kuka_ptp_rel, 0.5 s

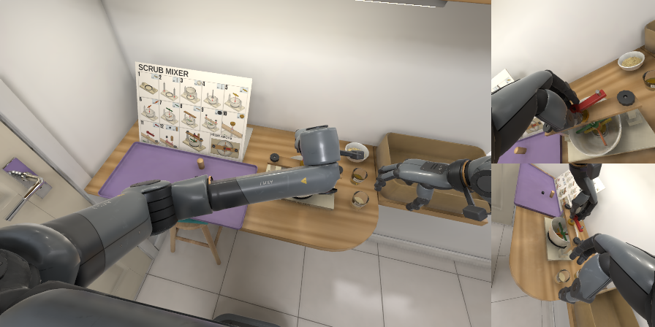R joints 5 79 -19 120 86 -49 -22, 491 -292 193, 0 0 -100, 62 79 0, 62, tips 16 7 124, 27 86 125, 6 86 124, -13 40 67. L joints 43 12 -61 87 3 -83 81, 589 -77 170, 8 -5 -100, -99 -16 -7, 16, tips 17 -31 123, 25 -63 125, 6 -63 124, -14 -43 56. Torso joints 809. Base. Head 11 53. Camera 123 15 715, 59 12 -80, 20 -98 0

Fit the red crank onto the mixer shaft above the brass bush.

R: GRIP(61.8)
L: PTP_REL {A1 -0.62, A2 -0.22, A3 -0.65, A4 -1.29, A5 -0.67, A6 1.43, A7 0.56}
L: GRIP(1.4)
L: SET_thumb({thumb_x 0.7, thumb_y 2.7, thumb_z 0.8})
L: SET_index({index_x 1.0, index_y -0.8, index_z -0.1})
